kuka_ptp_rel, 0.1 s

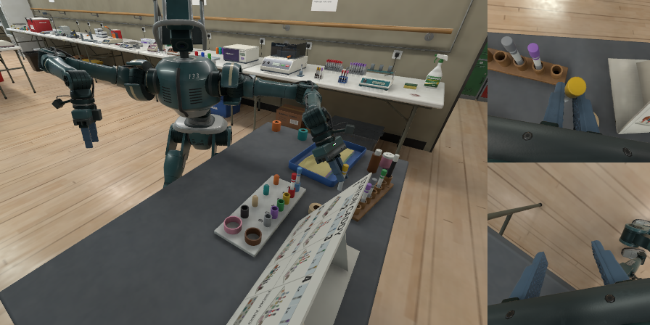R joints 127 57 -117 117 -79 80 -54, 427 -243 913, 18 0 -98, -92 -35 -17, 60. L joints 67 85 -64 91 53 -71 60, 483 627 875, 42 49 -76, 76 -65 -1, 12. Torso joints 255. Base. Camera 1140 371 1333, -83 -8 -55, -10 99 1

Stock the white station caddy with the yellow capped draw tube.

L: PTP_REL {A1 0.05, A2 -0.95, A3 0.23, A4 1.56, A5 -1.07, A6 -2.15, A7 2.45}
L: GRIP(10.0)
